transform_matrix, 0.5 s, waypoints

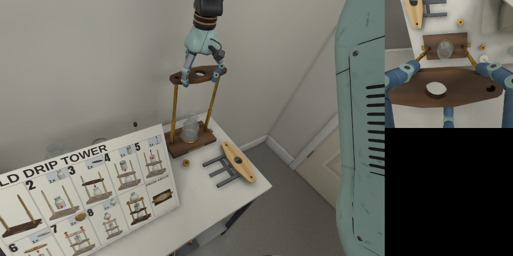R 545 -124 339, 2 -1 -100, 56 83 0, 92, tips 0 -57 146, 45 29 145, -45 26 147. Base. Camera 118 194 657, 54 -43 -72, -51 -85 13
matrix: -0.831 0.556 0.016 0.545 0.556 0.831 -0.015 -0.124 -0.021 -0.004 -1.000 0.339; gripper: 0.092; thumb: 0.000 -0.057 0.146; index: 0.045 0.029 0.145; middle: -0.045 0.026 0.147
base: 0.000 0.000 0.000

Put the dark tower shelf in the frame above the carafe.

matrix: -0.831 0.556 0.016 0.545 0.556 0.831 -0.016 -0.123 -0.022 -0.004 -1.000 0.326; gripper: 0.078; thumb: 0.000 -0.054 0.146; index: 0.039 0.029 0.145; middle: -0.035 0.020 0.146
